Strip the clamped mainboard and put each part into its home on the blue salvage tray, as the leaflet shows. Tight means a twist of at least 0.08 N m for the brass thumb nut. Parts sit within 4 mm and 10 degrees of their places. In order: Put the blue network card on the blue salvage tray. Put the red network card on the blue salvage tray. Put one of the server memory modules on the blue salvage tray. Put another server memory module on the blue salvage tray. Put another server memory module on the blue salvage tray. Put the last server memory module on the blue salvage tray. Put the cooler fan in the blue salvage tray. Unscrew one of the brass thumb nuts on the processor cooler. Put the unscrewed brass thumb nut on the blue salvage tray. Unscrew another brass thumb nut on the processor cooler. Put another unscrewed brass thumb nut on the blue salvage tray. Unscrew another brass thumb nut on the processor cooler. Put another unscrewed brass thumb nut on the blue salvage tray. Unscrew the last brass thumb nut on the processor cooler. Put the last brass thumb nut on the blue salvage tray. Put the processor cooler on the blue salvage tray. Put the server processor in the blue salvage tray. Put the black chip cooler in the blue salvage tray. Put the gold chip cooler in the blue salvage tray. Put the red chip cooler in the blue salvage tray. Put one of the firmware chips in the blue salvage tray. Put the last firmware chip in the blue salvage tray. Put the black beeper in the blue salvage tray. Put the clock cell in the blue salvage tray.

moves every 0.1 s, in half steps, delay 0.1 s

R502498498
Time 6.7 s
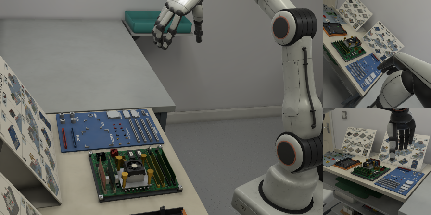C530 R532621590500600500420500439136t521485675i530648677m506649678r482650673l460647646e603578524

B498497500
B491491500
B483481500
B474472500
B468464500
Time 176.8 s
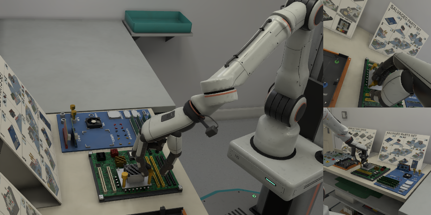C530 R515675475499600502400499505025t521545676i534593679m509589678r486557594l470555584e615572546

R487498478i499492498
R475500487i499496499m501496499
R465500499i500502501m500495499
R474498514i501504501m500498500
R490498520
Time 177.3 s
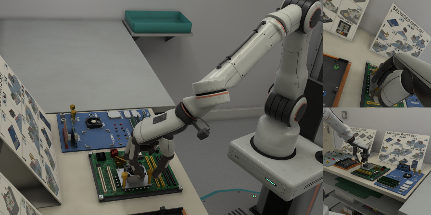C530 R509675472500600502400500505022t522544677i533585677m509588678r486557594l470555584e611573542

R497498527m500501500
R500500531t496504499
R508500529500500500500t494506499
R519498521t494508498
R528498508t497506499
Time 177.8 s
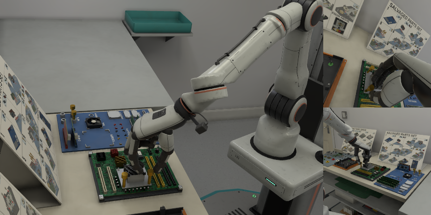C530 R510675478500600501400500505023t521544677i534588678m509588678r486557594l470555584e613572545

R533498499t501501500
R524498489t502499500
R515500483
R510502478t501498500i499493499
R503502477i498490498
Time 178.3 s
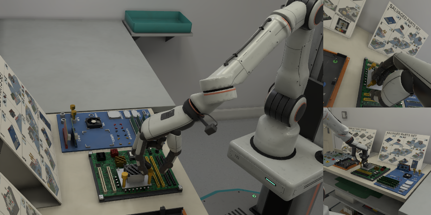C530 R515674476500600501400500505025t521546676i535595679m509588678r486557594l470555584e616571547

R494500479i498490498
R485500479i498491498
R475500487i499496499m501496499
R467500501i500502501m501495499
R474498514i501504501m500498500
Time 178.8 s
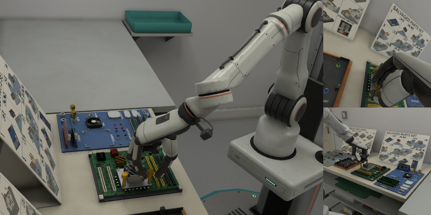C530 R510675471500600502400500505020t521545676i533583677m509588678r486557594l470555584e612573543

R490498520i501504501
R497498527t499502500m500501500
R500500531t496504500m500501500
R510500527t495507499
R519498521t496509498
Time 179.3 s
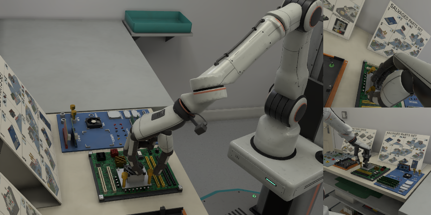C530 R509675477501600501400500505027t522540678i534588678m509588678r486557594l470555584e612572544

R529498510
R531498500t501500500
R524498489
R516500480t501498501
R509502476i499493498
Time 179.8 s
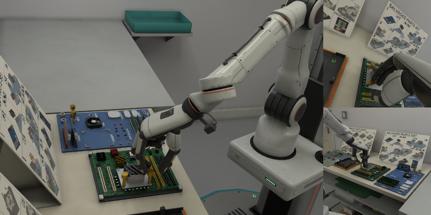C530 R514674477500600501400499505024t521546676i535595680m509588678r486557594l470555584e616571548

R503502477i499490498
R494500481i498489498
R487500478i499491498
R475500487i499495498m500496499
R465500499i500502500m500495499
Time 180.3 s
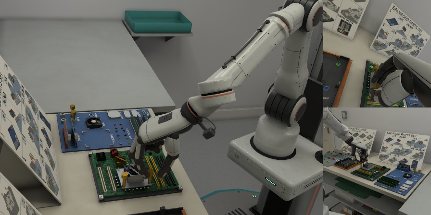C530 R513675472500600502400500505021t521545677i533584677m509591679r486557594l470555584e613572544

R474498514i500504501
R490498520i501505501m501500500
R497498527t499502499m500501500
R500500529
R510500527t495506498
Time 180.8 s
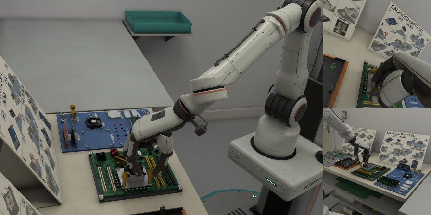C530 R509675475501600501400501505028t525539678i534588678m509588678r486557594l470555584e611573544

R519498521t495508497
R527498511t498506498
R531498500t500501500
R524498489t501498501
R517500482i499497500
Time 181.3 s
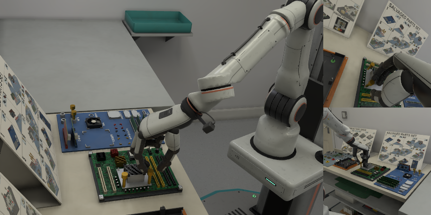C530 R514675478500600501400500505023t520547676i534593679m509588678r486557594l470555584e616571548

R510502478t501499501i499492499
R503502477i499490498
R494500479i499489498
R490500480i498491498
R488502492i499496499m501496499
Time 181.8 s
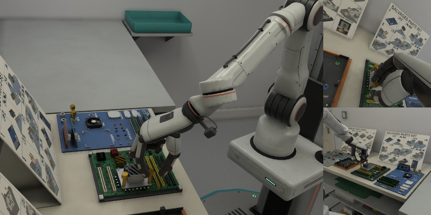C530 R514674473500600502400500505023t521545677i534586678m508592679r486557594l470555584e614572545

R490500510i500502500
R494498518i501504501m500495499
R497498515m500498499
R498498509m500501500
Ri500501500
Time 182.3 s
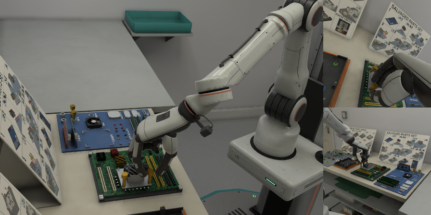C530 R512675475500600501400500505021t521545677i534587678m509587677r486557594l470555584e613572545

hold
hold
R502498512
R507498523
R515498521
R518500508
